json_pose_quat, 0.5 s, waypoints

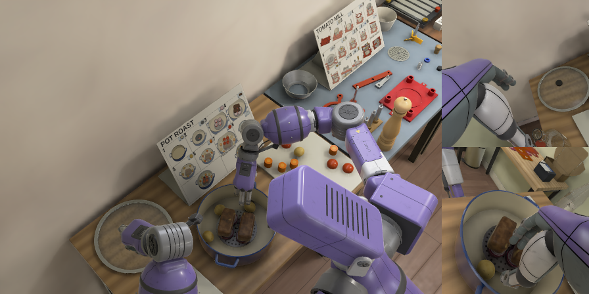R 486 -138 854, 1 0 -100, -38 93 0, 45, tips 15 16 124, 24 77 126, 7 77 126, -10 40 66. L 499 274 1168, 0 0 -100, -100 0 0, 96, tips 15 12 123, 23 -106 124, 6 -106 125, -10 -40 67. Base. Camera 86 533 2196, 35 -47 -81, -81 -59 -1
{"right": {"position": [0.486, -0.138, 0.854], "rotation": [0.004, -0.193, 0.981, 0.001], "gripper": 0.045, "thumb": [0.015, 0.016, 0.124], "index": [0.024, 0.077, 0.126], "middle": [0.007, 0.077, 0.126], "ring": [-0.010, 0.040, 0.066]}, "left": {"position": [0.499, 0.274, 1.168], "rotation": [0.000, 0.707, -0.707, 0.000], "gripper": 0.096, "thumb": [0.015, 0.012, 0.123], "index": [0.023, -0.106, 0.124], "middle": [0.006, -0.106, 0.125], "ring": [-0.010, -0.040, 0.067]}, "base": [0.000, 0.000, 0.000]}

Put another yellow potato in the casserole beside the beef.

{"right": {"position": [0.403, -0.216, 0.854], "rotation": [0.002, -0.469, 0.883, 0.003], "thumb": [0.015, 0.016, 0.125], "ring": [-0.010, 0.040, 0.065]}, "left": {"position": [0.499, 0.274, 1.167], "middle": [0.005, -0.106, 0.125], "ring": [-0.010, -0.040, 0.066]}}
